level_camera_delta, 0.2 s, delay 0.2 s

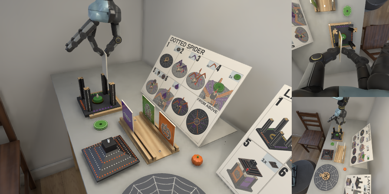R -152 239 733, -8 99 -7, -93 -10 -36, 0, tips 0 -11 176, 30 125 157, 0 10 177, -30 123 159. Base. Camera 479, 2 52 86, 100 -3 0

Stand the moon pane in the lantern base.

R503512518501485499500t500513494i500500500m500483492r500502498 B500500500
